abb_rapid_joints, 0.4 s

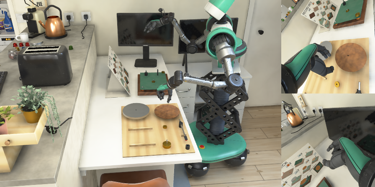R joints 42 16 -8 116 7 -91 79, 604 -199 382, 59 50 -64, 65 -76 1, 20, tips 14 23 124, 15 71 126, 7 44 74, -10 40 66, -22 39 59. L joints -25 50 45 105 87 -78 -48, 357 489 159, 2 -1 -100, -83 56 -2, 37, tips 15 -21 124, 23 -73 126, 6 -73 125, -10 -40 66, -22 -39 60. Torso joints 265. Base. Camera 184 1952 1034, 19 -85 -49, -98 -21 -2
T_ROB_R: MoveAbsJ [41.6,15.6,-8.0,116.4,7.3,-90.9,79.2], vmax, fine, tool0;
T_ROB_R: g_MoveTo 19.5;
T_ROB_R: Set_thumb [14.5,22.7,124.4];
T_ROB_R: Set_index [14.8,70.6,125.6];
T_ROB_R: Set_middle [6.6,43.9,73.9];
T_ROB_R: Set_ring [-9.8,40.2,66.0];
T_ROB_R: Set_little [-21.7,39.3,59.2];
T_ROB_L: MoveAbsJ [-25.1,50.2,45.1,105.3,86.7,-78.1,-47.9], vmax, fine, tool0;
T_ROB_L: g_MoveTo 37.1;
T_ROB_L: Set_thumb [14.7,-21.0,124.3];
T_ROB_L: Set_index [23.3,-72.8,125.6];
T_ROB_L: Set_middle [6.0,-73.5,125.3];
T_ROB_L: Set_ring [-9.7,-40.3,66.0];
T_ROB_L: Set_little [-21.6,-39.1,59.6];
Set_torso [265.0];
Set_base [0.0,0.0,0.0];

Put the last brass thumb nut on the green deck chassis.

T_ROB_R: g_MoveTo 19.8;
T_ROB_R: Set_thumb [14.6,22.8,124.4];
T_ROB_R: Set_index [14.7,70.3,125.5];
T_ROB_R: Set_middle [6.6,44.0,74.1];
T_ROB_R: Set_ring [-9.9,40.3,65.3];
T_ROB_R: Set_little [-21.3,39.3,58.6];
T_ROB_L: MoveAbsJ [-24.4,47.3,44.8,93.2,82.4,-71.6,-50.0], vmax, fine, tool0;
T_ROB_L: Set_thumb [14.8,-20.7,124.3];
T_ROB_L: Set_index [23.3,-73.0,125.7];
T_ROB_L: Set_middle [6.0,-73.6,125.4];
T_ROB_L: Set_ring [-9.8,-40.4,66.1];
T_ROB_L: Set_little [-21.4,-39.1,59.7];
Set_base [-0.1,0.0,0.0];
